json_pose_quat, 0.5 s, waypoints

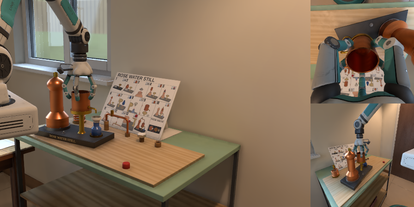R 479 290 211, 0 0 -100, 67 74 0, 78, tips 0 -48 147, 45 -15 147, 28 38 147, -28 37 147, -45 -15 147. Base. Camera -105 -936 492, 62 75 -23, 78 -63 3
{"arm": {"position": [0.479, 0.290, 0.211], "rotation": [0.002, 0.360, 0.933, 0.002], "gripper": 0.078, "thumb": [0.000, -0.048, 0.147], "index": [0.045, -0.015, 0.147], "middle": [0.028, 0.038, 0.147], "ring": [-0.028, 0.037, 0.147], "little": [-0.045, -0.015, 0.147]}, "base": [0.000, 0.000, 0.000]}

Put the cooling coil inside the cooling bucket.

{"arm": {"position": [0.479, 0.290, 0.210], "gripper": 0.096, "thumb": [0.000, -0.056, 0.147], "index": [0.053, -0.017, 0.147], "middle": [0.033, 0.046, 0.147], "ring": [-0.034, 0.045, 0.147], "little": [-0.054, -0.018, 0.147]}}
